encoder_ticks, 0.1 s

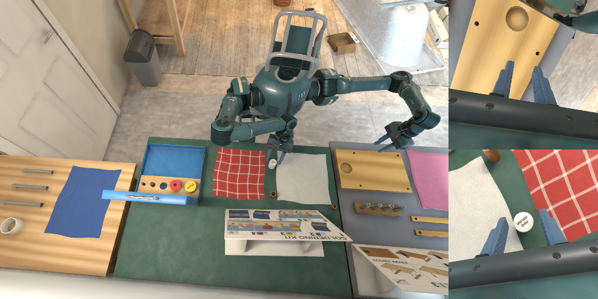R joints 116 23 -99 131 -92 97 132, 353 -92 914, 44 -23 -87, -45 -89 1, 49. L joints 137 77 -115 101 -62 101 -61, 385 374 990, 1 -26 -96, -100 -2 -1, 30. Torso joints 258. Base. Camera 756 -372 1899, -45 5 -89, 13 99 -1
3370,2309,927,3543,1000,3149,3550,49,3601,2923,743,3198,1341,3197,1349,30,258,0,0,2048

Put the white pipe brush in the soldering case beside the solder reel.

3349,2301,906,3548,968,3139,3566,48,3601,2923,743,3198,1341,3197,1350,30,258,0,0,2048
